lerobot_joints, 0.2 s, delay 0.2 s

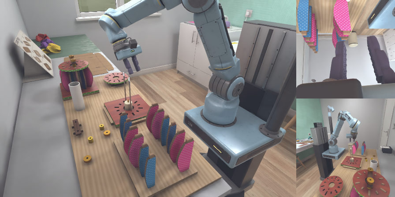R joints -4 26 -49 99 -7 113 -21, 437 -154 256, -17 45 -87, -93 -36 0, 29. Torso joints 447. Base. Camera 677 475 540, -38 -76 -53, -89 45 0
{"j1.pos": -4.4, "j2.pos": 26.4, "j3.pos": -48.7, "j4.pos": 99.0, "j5.pos": -6.6, "j6.pos": 113.0, "j7.pos": -21.1, "grip.pos": 41, "t1.pos": 446.7, "forward.pos": 0.0, "left.pos": 0.0, "turn_left.pos": 0.0}

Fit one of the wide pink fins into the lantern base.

{"j1.pos": -15.9, "j2.pos": 19.4, "j3.pos": -42.3, "j4.pos": 104.5, "j5.pos": -15.7, "j6.pos": 102.3, "j7.pos": -28.2, "grip.pos": 26, "t1.pos": 446.7, "forward.pos": 0.0, "left.pos": 0.0, "turn_left.pos": 0.0}
